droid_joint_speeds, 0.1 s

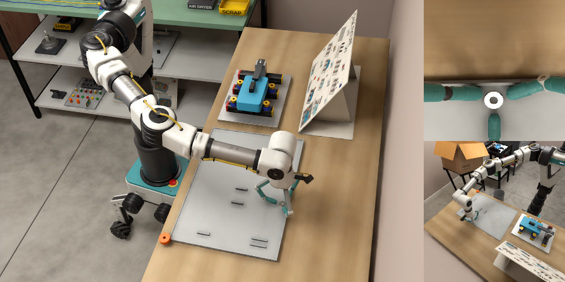R joints 83 36 -90 44 -92 81 -58, 704 -321 -12, 0 0 -100, -40 -92 0, 32, tips 0 -22 167, 19 11 168, -20 11 168. Torso joints 360. Base. Camera 1021 -1274 1375, -34 60 -72, 91 40 -9

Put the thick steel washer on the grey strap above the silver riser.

[0.00, 0.00, 0.00, 0.00, 0.00, 0.00, 0.00, 0.85, 0.000, 0.029, -0.003, -0.021, -0.016, -0.001, 0.020, -0.015, 0.000, 0.000, 0.000, 0.000, 0.00]
